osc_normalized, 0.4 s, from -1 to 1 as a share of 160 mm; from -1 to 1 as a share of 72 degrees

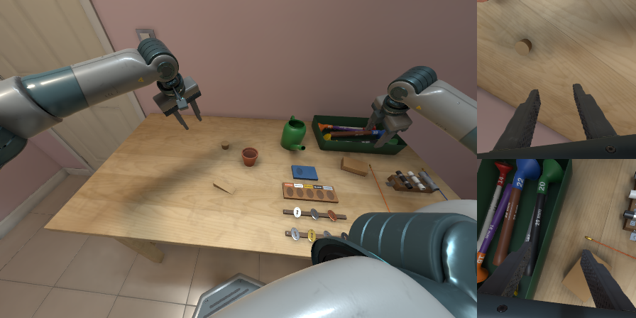R 351 -755 149, 12 -44 -89, -89 36 -29, 74. L 684 -108 205, 37 -21 -91, -15 95 -28, 50. Base. Head -26 46. Camera 127 -38 547, 63 -30 -72, -43 -90 0

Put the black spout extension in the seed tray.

[-0.151, 0.293, 0.094, 0.029, -0.042, 0.024, -0.25, -0.001, 0.002, 0.001, 0.000, 0.000, 0.000, 0.22, 0.000, 0.000, 0.000, 0.000, 0.000]
